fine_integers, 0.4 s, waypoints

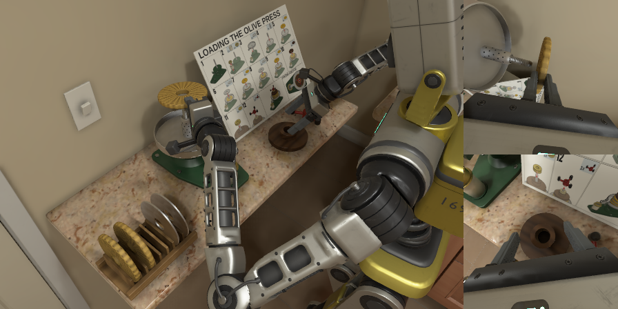R 381 -169 73, 54 35 -77, 54 -84 0, 84. L 543 97 238, 82 -56 -15, 12 -9 99, 14. Base. Camera 35 668 827, 39 -58 -71, -83 -55 -1
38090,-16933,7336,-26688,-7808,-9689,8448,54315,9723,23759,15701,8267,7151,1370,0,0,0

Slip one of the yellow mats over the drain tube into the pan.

38074,-16934,7343,-26688,-7808,-9691,8448,54203,9626,18487,15560,8093,7162,16,2,1,0
